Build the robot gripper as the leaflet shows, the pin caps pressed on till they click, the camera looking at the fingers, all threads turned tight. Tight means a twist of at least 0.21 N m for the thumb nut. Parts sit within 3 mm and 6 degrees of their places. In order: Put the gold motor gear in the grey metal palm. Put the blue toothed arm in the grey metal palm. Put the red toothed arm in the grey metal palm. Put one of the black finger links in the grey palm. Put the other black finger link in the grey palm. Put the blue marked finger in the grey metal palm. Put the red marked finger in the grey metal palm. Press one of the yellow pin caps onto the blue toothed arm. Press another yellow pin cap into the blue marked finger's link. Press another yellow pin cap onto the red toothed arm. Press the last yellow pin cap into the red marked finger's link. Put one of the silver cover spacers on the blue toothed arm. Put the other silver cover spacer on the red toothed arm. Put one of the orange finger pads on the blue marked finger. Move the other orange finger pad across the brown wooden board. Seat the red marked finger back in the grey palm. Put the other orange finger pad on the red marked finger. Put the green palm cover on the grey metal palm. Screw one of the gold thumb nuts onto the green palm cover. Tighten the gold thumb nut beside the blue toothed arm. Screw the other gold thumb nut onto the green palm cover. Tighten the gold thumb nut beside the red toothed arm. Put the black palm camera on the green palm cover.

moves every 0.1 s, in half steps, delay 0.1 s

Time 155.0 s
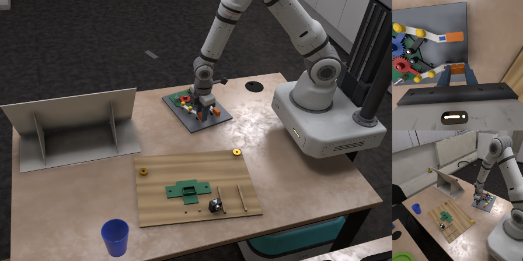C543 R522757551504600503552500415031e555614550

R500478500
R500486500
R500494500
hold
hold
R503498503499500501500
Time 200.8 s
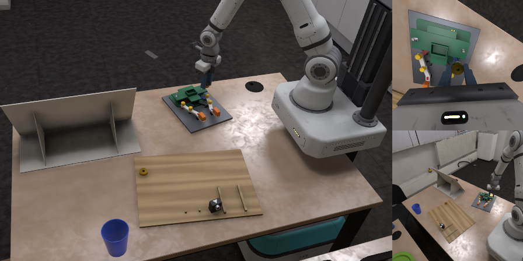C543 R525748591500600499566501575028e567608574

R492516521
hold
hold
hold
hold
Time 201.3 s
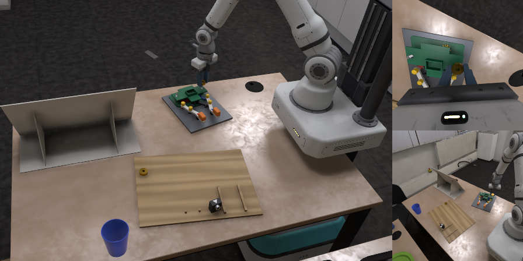C543 R523751597500600500569500572028e564612578

R500502500500500503500
R501504499
R501506499
R501508499
R500510500
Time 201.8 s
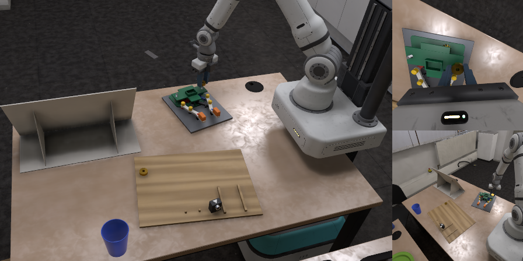C543 R523752597499600500569501572028e564612578

R501510501
R500510500
R501512499
R500510500
R500508500
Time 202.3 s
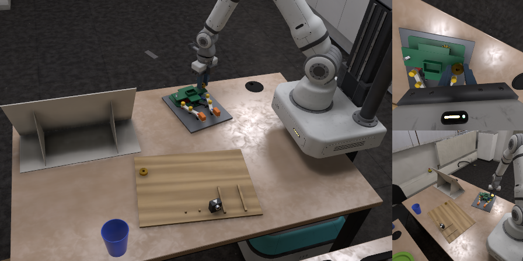C543 R523755597499600500569500572027e563614579

hold
hold
R500502500500550500500
R499502499500598500500
R499502499500626500500
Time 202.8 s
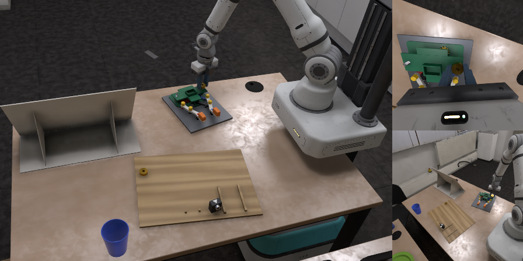C543 R523755597499600500583501556027e562614579

R499502499500628500500
R499502499499630501500
R499502499499630501500
R499502499499630501500
R500502500499630501500
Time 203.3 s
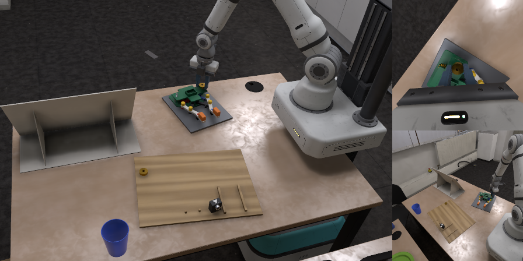C543 R523755597499600501587501452027e562614579

R500502500499630501500
R500502500499630501500
R500502500499630501500
R500502500499630501500
R500502500499628501500
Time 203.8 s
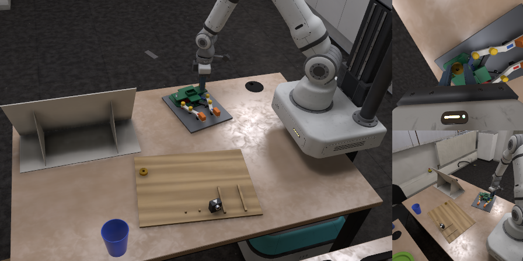C543 R522755598500600501495501400027e562614579

R500502500499628501500
R500502500499630501500
R500502500499630501500
R501502499500630503500
R501502499500630503500
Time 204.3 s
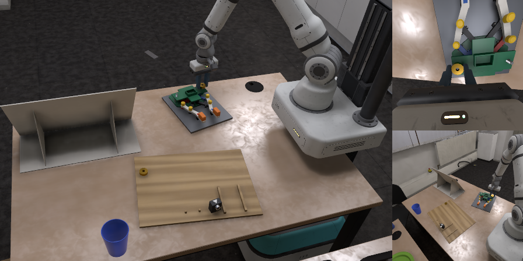C543 R523755598500600501408501460027e562615579

R501502499500630503500
R501502499499630501500
R501502499500630503500
R501502499500630503500
R501502499500628503500
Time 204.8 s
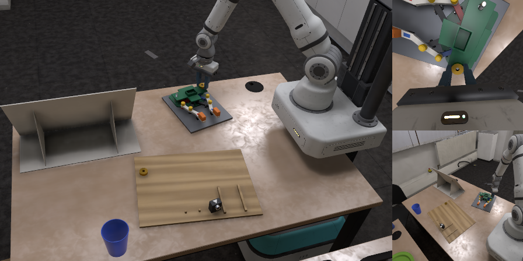C543 R523755598500600501424500565027e562614579

R500502497500628503500
R500502497499630501500
R500502497499622501500
R500502497499580501500
R500502500499534501500
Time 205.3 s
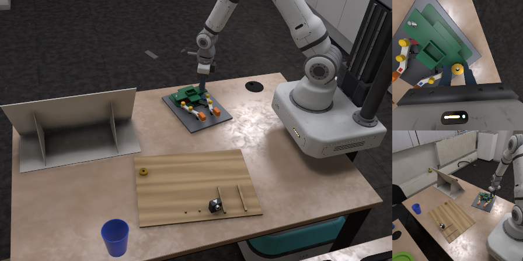C543 R523755598500600500520500598027e562614579

hold
hold
R500502500500502500510
R500502500500502500509
hold
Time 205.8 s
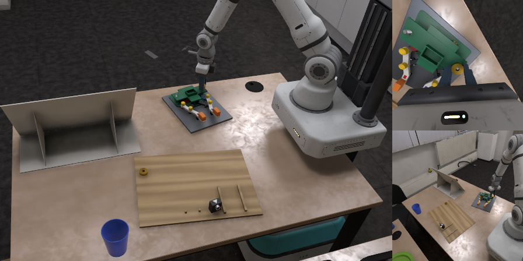C543 R523755597500600501527500596032e562614579

hold
R500500500500492500500
R499498499500452500500
R497498500500408500500
R497498500501384501500
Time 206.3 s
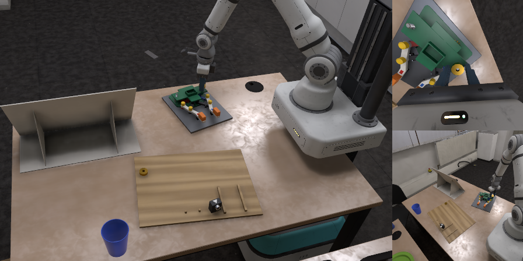C543 R523755597500600500506500600036e562615579

R500498500500380500500
R500498500500378500500
R500500500500378500500
R500500500500378500500
R500500500500378500500
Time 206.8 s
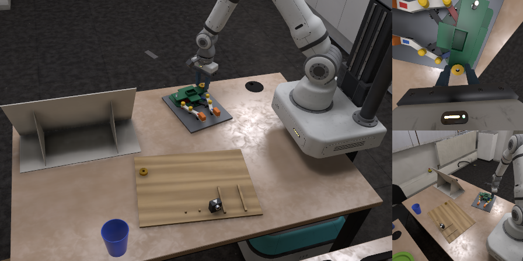C543 R523755597499600500417499555036e562614579

R500500500500378500500
R500500500500378500500
R500500500503378500500
R500500500503378500500
R500500500500378500500
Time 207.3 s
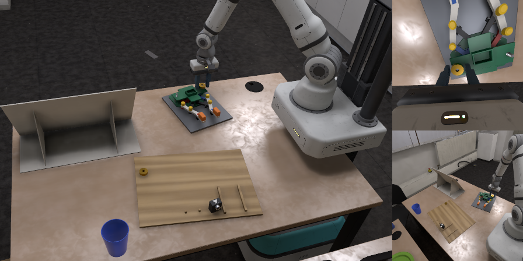C543 R523755597499600501411500455036e562614579

R500500500500378500500
R501500501500378500500
R501498499501378499500
R500498500501378499500
R500500500501378499500
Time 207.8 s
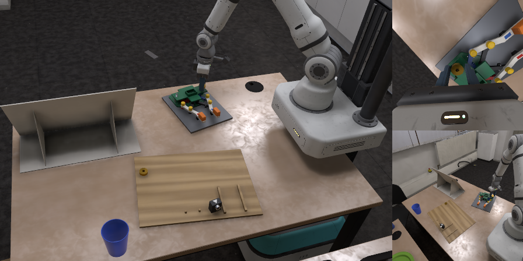C543 R523755597500600500496500400036e562614579

R500500500500378500500
R500500500500380500500
R500500500501380501500
R500500500501378501500
R500500500500378500500
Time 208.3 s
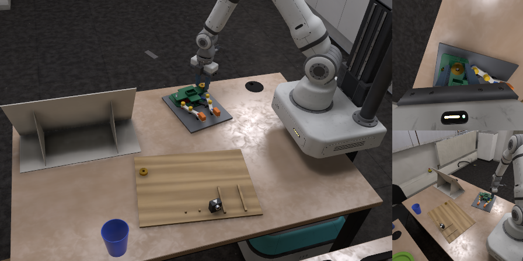C543 R523755597499600500585501447036e562614579

R500498500501378499500
R501500501501378499500
R500500500501386501464
R500500500500426500500
R500498500500468500500
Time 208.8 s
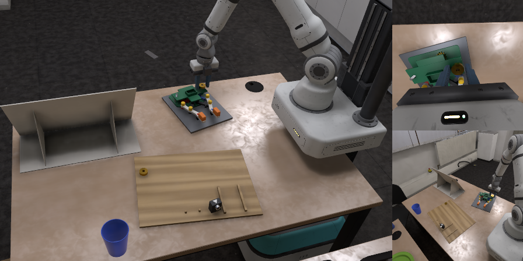C543 R523755597499600500590501544036e562614579

hold
R500500500
hold
R500500500500508500500
R500500500500548500500
R500500500500592500500
